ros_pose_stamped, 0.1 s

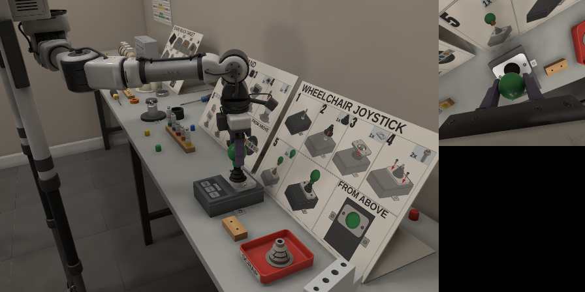R 496 -612 120, 1 0 -100, -42 -91 0, 46. Base. Camera 7 -1273 541, 50 75 -43, 82 -57 -4
pose: {position: {x: 0.4963, y: -0.6125, z: 0.1198}, orientation: {x: -0.976, y: 0.217, z: -0.004, w: 0.000}}
gripper: {position: 0.0465}
base: {forward: 0.0000, left: 0.0000, turn_left: 0.000}

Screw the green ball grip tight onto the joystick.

pose: {position: {x: 0.4963, y: -0.6127, z: 0.1198}, orientation: {x: -0.973, y: 0.230, z: -0.005, w: 0.004}}
gripper: {position: 0.0734}
base: {forward: -0.0001, left: -0.0002, turn_left: 0.000}
